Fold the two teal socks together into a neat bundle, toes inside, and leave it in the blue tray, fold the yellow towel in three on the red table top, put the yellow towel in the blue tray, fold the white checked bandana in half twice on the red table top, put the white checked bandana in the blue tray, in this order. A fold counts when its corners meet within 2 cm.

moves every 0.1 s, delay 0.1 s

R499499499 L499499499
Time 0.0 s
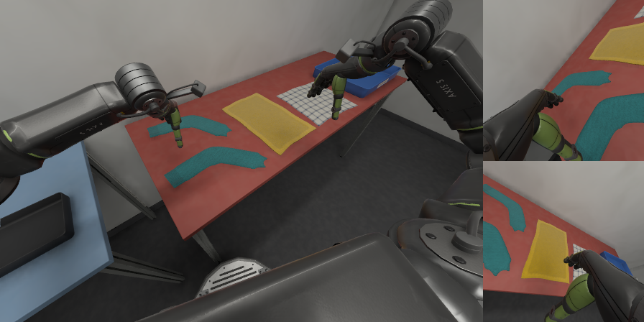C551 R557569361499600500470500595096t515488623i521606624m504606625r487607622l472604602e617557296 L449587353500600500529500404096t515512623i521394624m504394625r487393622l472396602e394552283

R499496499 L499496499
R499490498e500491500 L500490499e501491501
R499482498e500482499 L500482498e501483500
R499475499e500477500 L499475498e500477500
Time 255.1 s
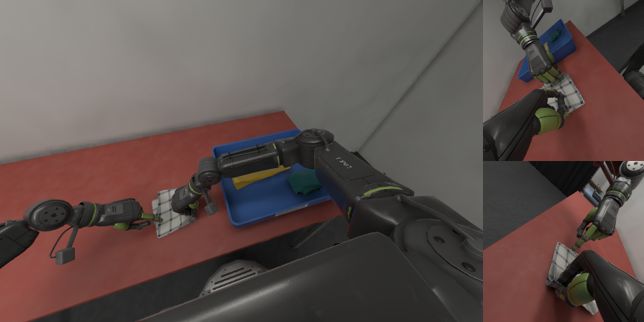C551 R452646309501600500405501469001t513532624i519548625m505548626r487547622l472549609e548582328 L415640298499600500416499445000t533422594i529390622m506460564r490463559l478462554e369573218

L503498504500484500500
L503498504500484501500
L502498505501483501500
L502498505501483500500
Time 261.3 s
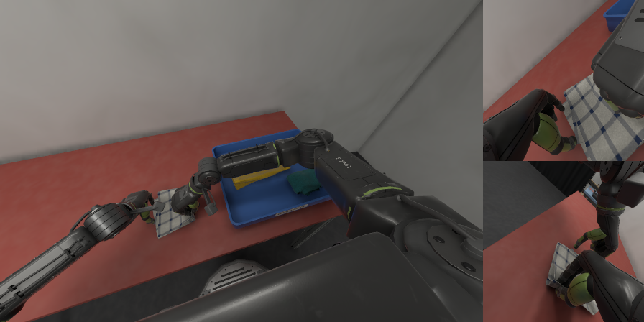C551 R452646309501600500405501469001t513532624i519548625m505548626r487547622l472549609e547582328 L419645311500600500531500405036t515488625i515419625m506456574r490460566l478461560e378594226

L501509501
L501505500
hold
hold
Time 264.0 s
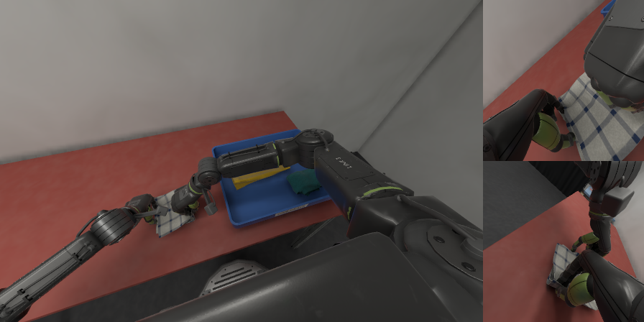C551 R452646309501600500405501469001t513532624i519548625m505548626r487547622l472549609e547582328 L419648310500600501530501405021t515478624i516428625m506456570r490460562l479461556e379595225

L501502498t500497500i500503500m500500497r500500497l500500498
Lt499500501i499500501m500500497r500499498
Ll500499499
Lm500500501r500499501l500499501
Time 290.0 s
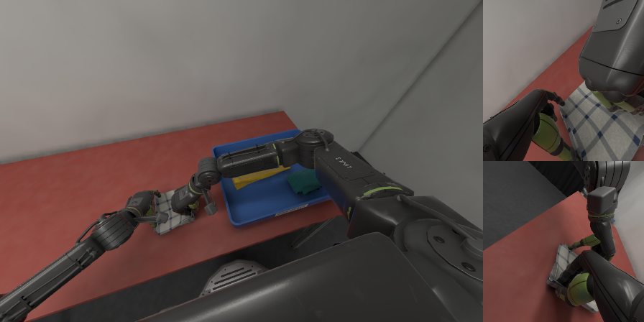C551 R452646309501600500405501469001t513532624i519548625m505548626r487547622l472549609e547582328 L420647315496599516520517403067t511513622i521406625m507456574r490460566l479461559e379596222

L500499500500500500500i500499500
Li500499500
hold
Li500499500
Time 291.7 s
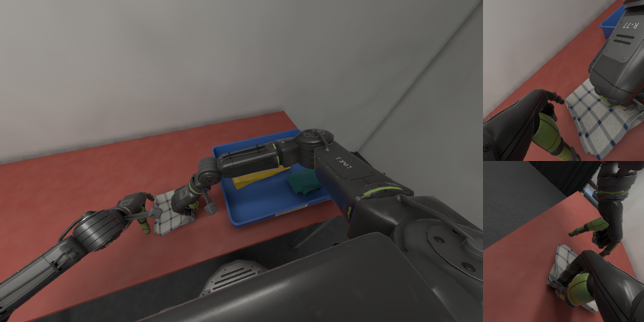C551 R452646309501600500405501469001t513532624i519548625m505548626r487547622l472549609e547582328 L420637306500600502529502404070t512513622i521401625m507456574r490460566l479461559e376591223

hold
hold
Lt501492501i500502500
Lt501492502i500509502
Lt501492501i501509501
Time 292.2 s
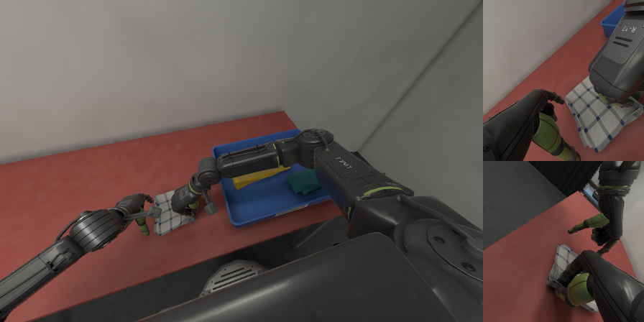C551 R452646309501600500405501469001t513532624i519548625m505548626r487547622l472549609e547582328 L421637305500600500530500405062t512507623i521403626m507456574r490460566l479461559e376591223

Lt502491501i501509501
Lt502492501i501509501
Lt501494500i500509500
Li499509500
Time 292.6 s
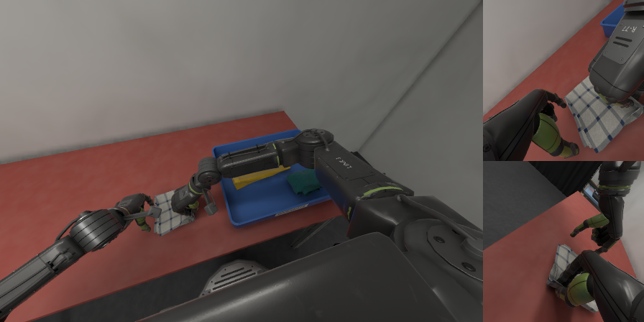C551 R452646309501600500405501469001t513532624i519548625m505548626r487547622l472549609e547582328 L421637305500600500530501405047t514498625i522416627m507456574r490460566l479461559e376591223

Li499509500
Li500509499
Li500509499
Li500509499
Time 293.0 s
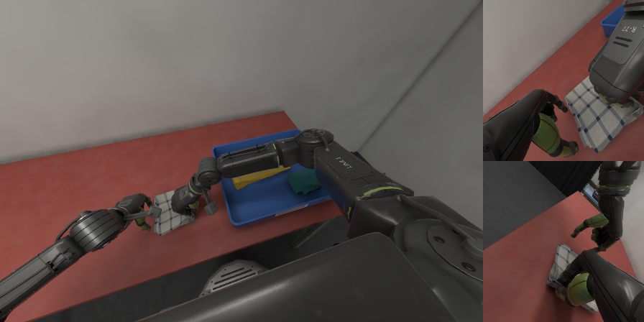C551 R452646309501600500405501469001t513532624i519548625m505548626r487547622l472549609e547582328 L421637305500600500530501405040t514497624i522428626m507456574r490460566l479461559e376591223

hold
L501500501i500504499
L501505507501502500500
L501511513501506500500
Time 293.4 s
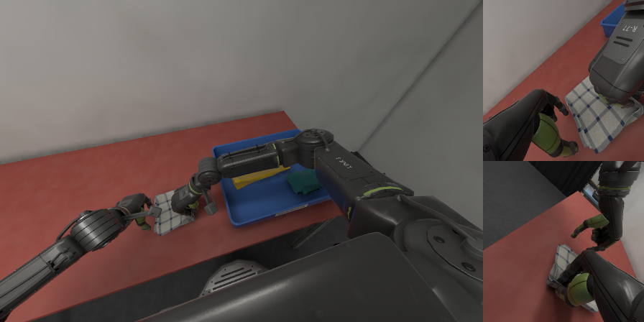C551 R452646309501600500405501469001t513532624i519548625m505548626r487547622l472549609e547582328 L420638306500600501529501404036t514497624i521434625m507456574r490460566l479461559e377592224

L501515516501507500500
L500516515501506500500
L501516509501505501500
L501513504
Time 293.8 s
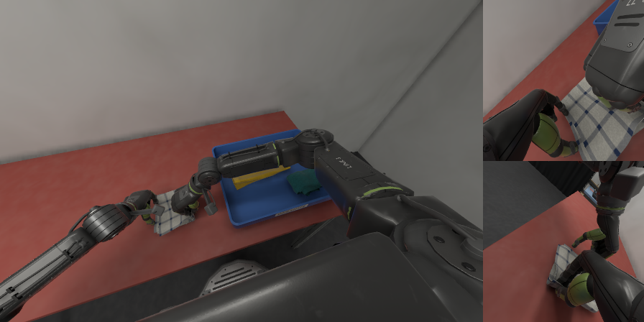C551 R452646309501600500405501469001t513532624i519548625m505548626r487547622l472549609e547582328 L420645312499600502520502402036t514497624i521434625m507456574r490460566l479461559e378594225

L501507501
hold
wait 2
L501500499
L501501499
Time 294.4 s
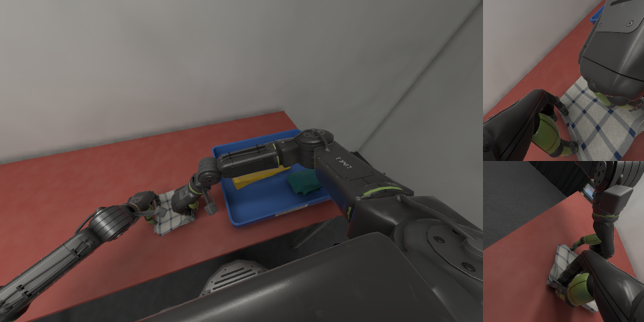C551 R452646309501600500405501469001t513532624i519548625m505548626r487547622l472549609e547582328 L420648313499600502519502402036t514497624i521434625m507456574r490460566l479461559e379595225

L501502499
L502503499
hold
hold
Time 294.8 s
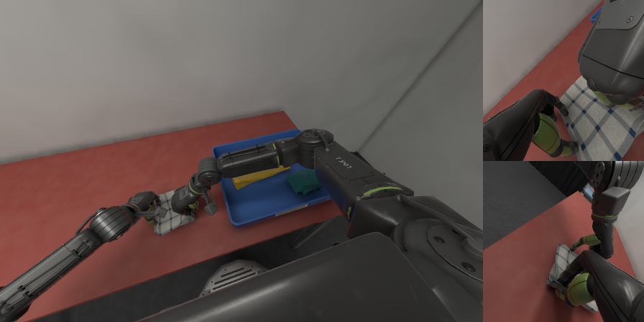C551 R452646309501600500405501469001t513532624i519548625m505548626r487547622l472549609e547582328 L420648313499600503519503402036t514497624i521435625m507456574r490460566l479461559e379595226

hold
hold
L501503498
L501503498500500500500
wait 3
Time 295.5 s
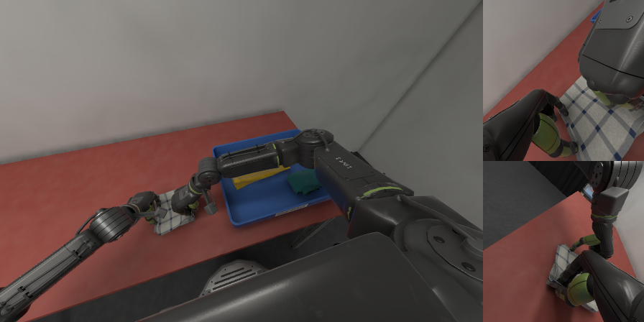C551 R452646309501600500405501469001t513532624i519548625m505548626r487547622l472549609e547582328 L420648313499600504520504402036t514497624i521435625m507456574r490460566l479461559e379595225

Li499494500
Li499493501
Li500492501
L501502499i500491501
hold
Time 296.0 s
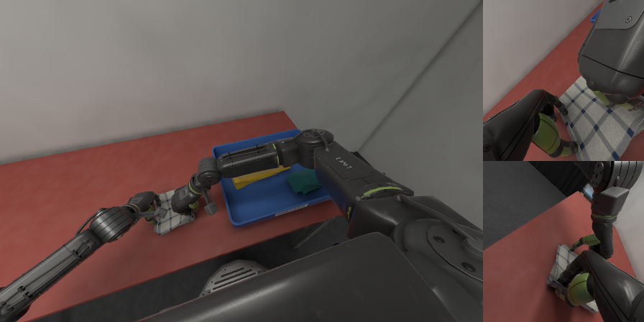C551 R452646309501600500405501469001t513532624i519548625m505548626r487547622l472549609e547582328 L420648313499600503519503402038t514497624i521431625m507456574r490460566l479461559e379595225

Li500492501
Li501491501
hold
Li500492500
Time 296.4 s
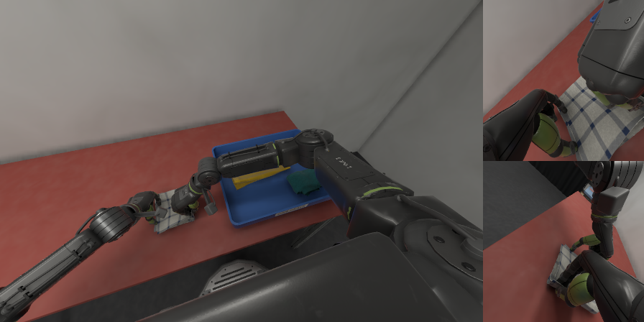C551 R452646309501600500405501469001t513532624i519548625m505548626r487547622l472549609e547582328 L420648313499600504519504402040t514496624i521425625m507456574r490460566l479461559e379595225

Li500492500
Li500492500
hold
hold
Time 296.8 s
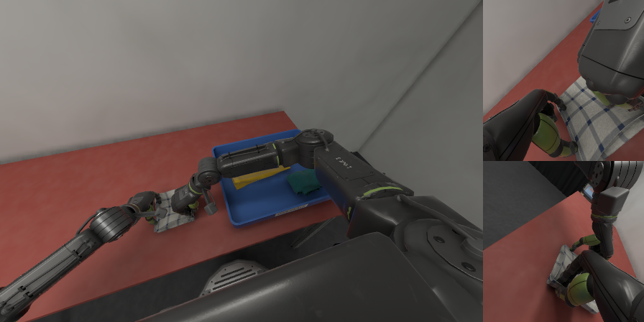C551 R452646309501600500405501469001t513532624i519548625m505548626r487547622l472549609e547582328 L420648313499600503519503402044t513497624i521418625m507456574r490460566l479461559e379595225

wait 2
L500498498
L500494498
L500490499500501500500
L502487498500500500500
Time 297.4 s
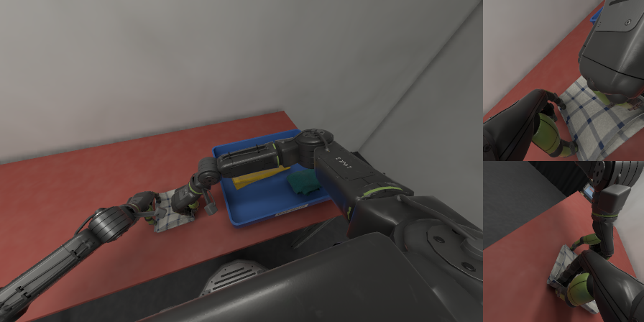C551 R452646309501600500405501469001t513532624i519548625m505548626r487547622l472549609e547582328 L420647313499600503519503402045t514497624i521416625m507456574r490460566l479461559e378594225

L505484491499496500500
L509482484498493500500
L507488487499495500500
L504495495
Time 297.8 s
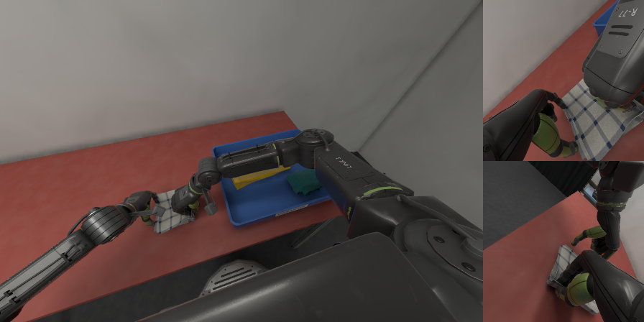C551 R452646309501600500405501469001t513532624i519548625m505548626r487547622l472549609e547582328 L422640308500600501525501403045t514497624i521416625m507456574r490460566l479461559e378594225

hold
L501499499
L503494495500498500500
L507488490499495500500
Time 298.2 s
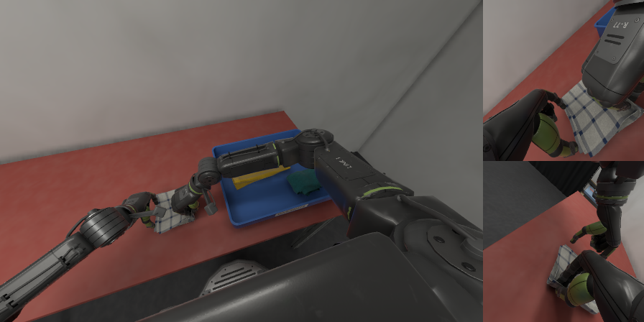C551 R452646309501600500405501469001t513532624i519548625m505548626r487547622l472549609e547582328 L423640308500600501526501403045t514497624i521416625m507456574r490460566l479461559e378594224

L507489491499495500500
hold
hold
hold
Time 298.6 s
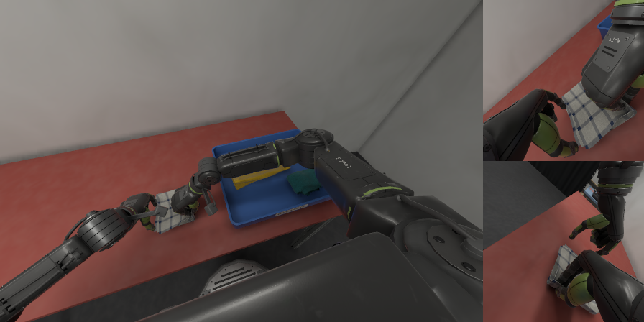C551 R452646309501600500405501469001t513532624i519548625m505548626r487547622l472549609e547582328 L424637305500600500531500405045t514497624i521416625m507456574r490460566l479461559e378595225

hold
L501499499t500501501i500498501m499500502
Lt501505501i500492501m499498516r500501508l500500502
Lt501510500i500488501m498486536r499498529l501502519
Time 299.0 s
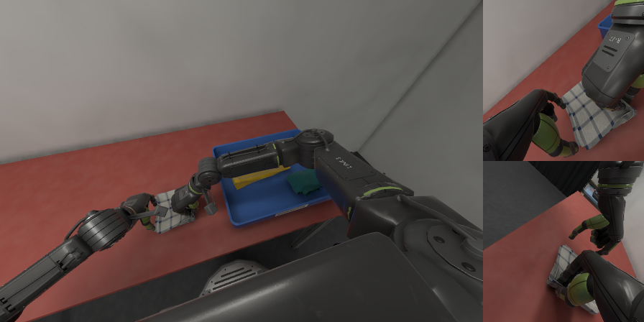C551 R452646309501600500405501469001t513532624i519548625m505548626r487547622l472549609e547582328 L424637305500600500531500405049t514499625i521413626m506457579r490461568l479461560e378595225

Lt501512498i500483498m498455546r496471551l499486542
Lt501510498i500489499m499442533r497436545l493451544
Lt500506499m500453514r498438524l493438524
Li500497499l494451501
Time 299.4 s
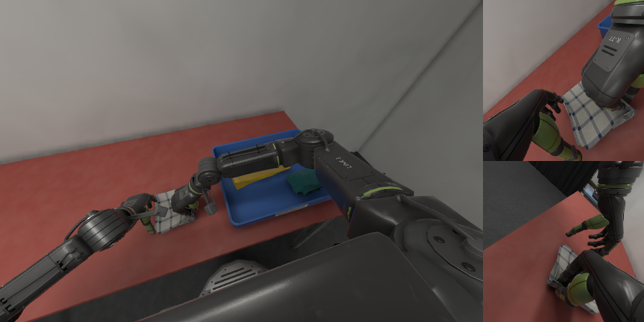C551 R452646309501600500405501469001t513532624i519548625m505548626r487547622l472549609e547582328 L424637305500600500531500405096t515512623i521396625m504402626r487407623l473419610e378595225

Li500498499m500492499r501486498l500480494
Ll500491496
hold
hold
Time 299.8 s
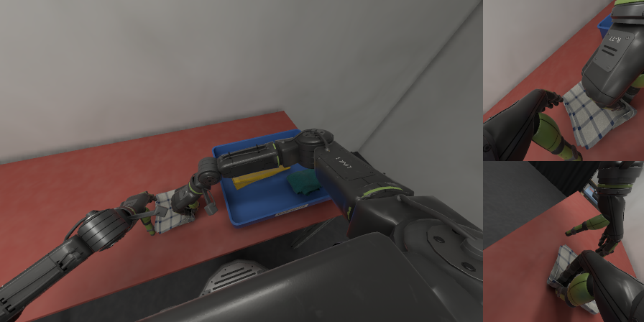C551 R452646309501600500405501469001t513532624i519548625m505548626r487547622l472549609e547582328 L424637305500600500531500405096t515512623i521395624m504394625r488393621l473398604e378595225

hold
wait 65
L502500499t500485501i500515501m500512500r500511500l500509504
L503500499t500484501i500517501m500513500r500513500l500510505
L503501499t500486500i500514500m500513500r500512500l500511505
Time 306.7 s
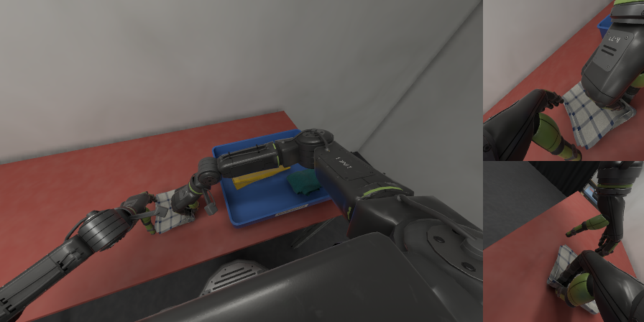C551 R452646309501600500405501469001t513532624i519548625m505548626r487547622l472549609e547582328 L425637305500600500531500405080t515500624i521407625m504403625r488402621l473406607e379595225

L503501498t500488500i500513500m500512500r500512500l500513502
L504502498t500486500i500514500m500512500r500512500l500512501
L504502498t500486500i500513500m500512500r500512500l500511500
L503502498t500489500i500506500m500512500r500512500l500508499
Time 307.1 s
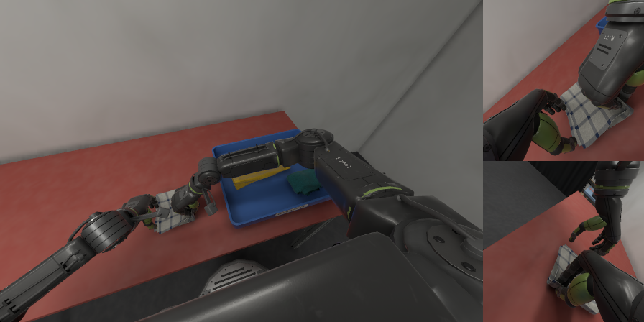C551 R452646309501600500405501469001t513532624i519548625m505548626r487547622l472549609e547582328 L426638304500600500531500405049t515485624i521424625m504418625r488417621l473421609e379596225

L504501498t500498500i500504500m500511500r500511500l500504500
L504501499t500498500i500503500m500505500r500505500l500503500
L504502499t500498500m500503500r500504500
L503502498t500501500i500499500m500499500
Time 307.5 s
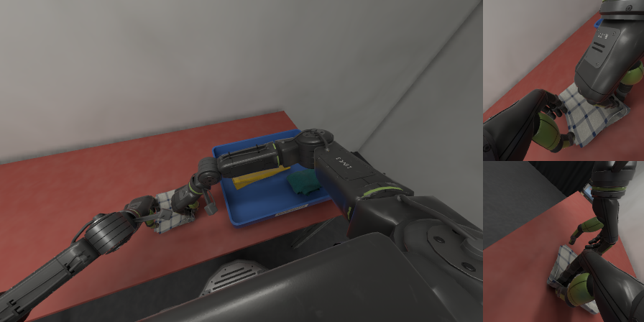C551 R452646309501600500405501469001t513532624i519548625m505548626r487547622l472549609e547582328 L427640304500600500531500405037t515480624i521428625m504427625r488426622l473426609e380597225

L503501498t500496499i500502500m500502500
L503501498t500498500i500501500m500501500
L503501498t500493499i500503500
L503501499t500501500i500499500
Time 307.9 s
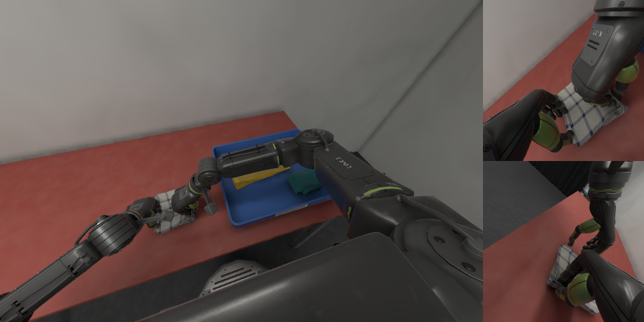C551 R452646309501600500405501469001t513532624i519548625m505548626r487547622l472549609e547582328 L427641303500600500531500405033t515477624i521429625m504428625r488428622l473426609e380597225

L503501499t500494499i500503500m500502500
L503501499t500502500i500499500m499500500
L503501498t500502501
L503501498m500499500
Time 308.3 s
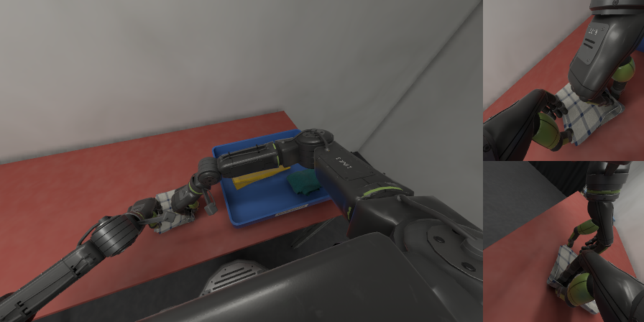C551 R452646309501600500405501469001t513532624i519548625m505548626r487547622l472549609e547582328 L428642303500600500531500405032t515476624i521429625m504429625r488428622l473426609e381598225

L503501499500501500500
hold
L502500499
L502500499
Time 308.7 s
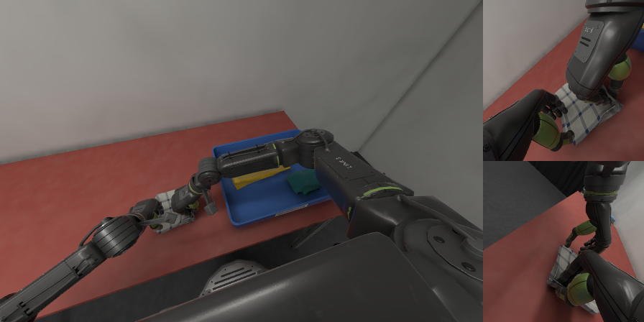C551 R452646309501600500405501469001t513532624i519548625m505548626r487547622l472549609e547582328 L429642303500600500530500405034t515478625i521429625m504428625r488428622l473426609e381599225

L503500499
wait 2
L501499499
hold
L501500499
L501509499
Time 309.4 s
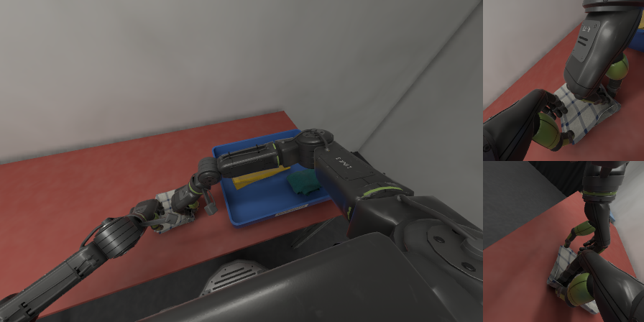C551 R452646309501600500405501469001t513532624i519548625m505548626r487547622l472549609e547582328 L429643303500600500530500405034t515478625i521429625m504428625r488428622l473426609e381599225

L501516500500499501500
L501512500
hold
hold
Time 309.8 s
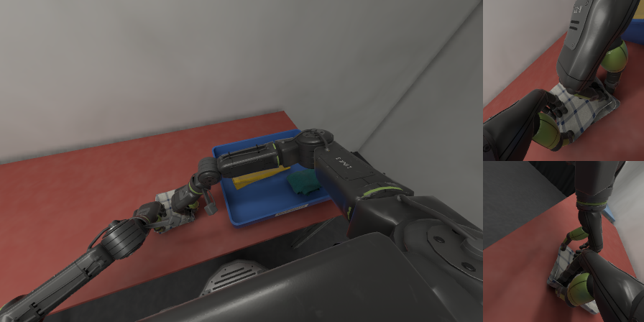C551 R452646309501600500405501469001t513532624i519548625m505548626r487547622l472549609e547582328 L429648303499600500531500405034t515478625i521429625m504429625r488428622l473426609e383601224

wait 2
L501501499
L501502499
L501502499
hold
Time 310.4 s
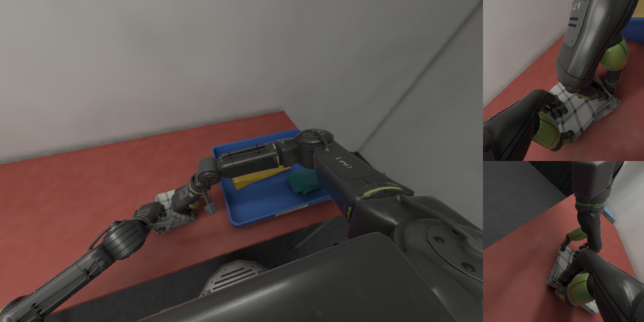C551 R452646309501600500405501469001t513532624i519548625m505548626r487547622l472549609e547582328 L429648303499600501531501405034t515478625i521429625m504429625r488428622l473426609e383601224

Lm500500501
Li500500501
L501502499t500499500
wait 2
Li500499500m500499500
hold
L501502499500500500500i500498500
Lm500498501
hold
Lt501500499
Lm499498501
hold
Li500498500
Lm500498501
L500502498t500500501
Li500499500m500499500r500503500l500504500
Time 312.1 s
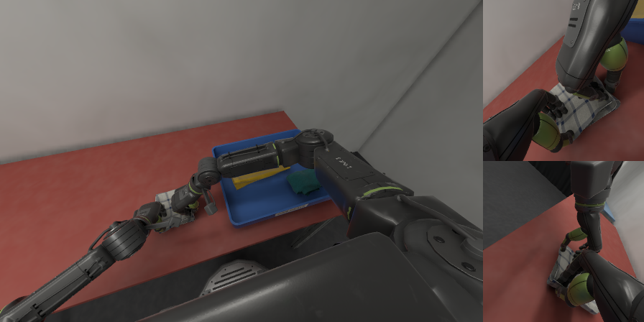C551 R452646309501600500405501469001t513532624i519548625m505548626r487547622l472549609e547582328 L429648303499600501531502405034t515478624i521429625m504429625r488428622l473426609e383601223

Lt500496500i500502500m500501500r500506500l500506500
Lt500491498i500506499m500503499
Lr500504500l500503500
Lt500496499i500503500m500502500l500502500
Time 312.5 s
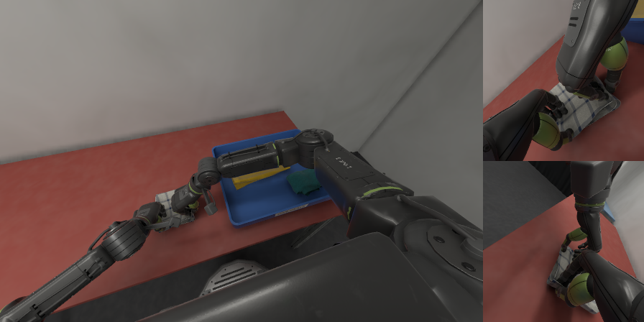C551 R452646309501600500405501469001t513532624i519548625m505548626r487547622l472549609e547582328 L429648303499600501531501405024t515471623i521432625m504431624r488434622l472432609e383601223

Lt500501501r500502500l500502500
Lt500503501
Lm500501501r500502500l500502500
Lr500502500l500502500
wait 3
L501502498500500500500t500502501
hold
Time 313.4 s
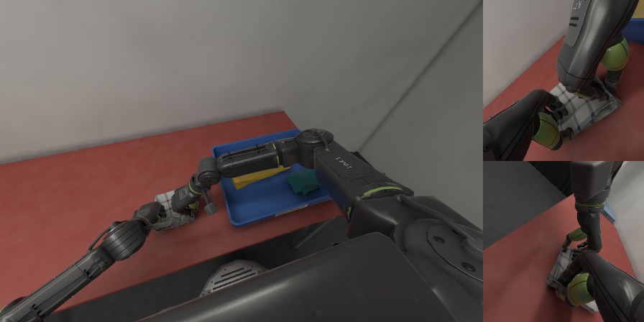C551 R452646309501600500405501469001t513532624i519548625m505548626r487547622l472549609e547582328 L429648303499600502531502405025t515473624i521433625m504433625r488438621l472436609e383601223

hold
Lt500501500m500501500r500501500l500501500
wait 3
L499502497
L498502497
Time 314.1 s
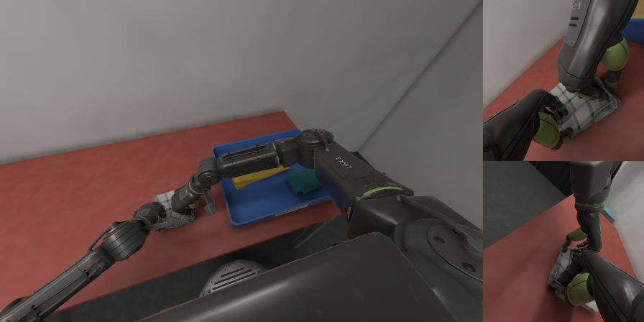C551 R452646309501600500405501469001t513532624i519548625m505548626r487547622l472549609e547582328 L429648303499600502531502405024t515473624i521433625m504433625r488439621l472436609e382600223

L497502497
L497502497
L497502497
L497502498
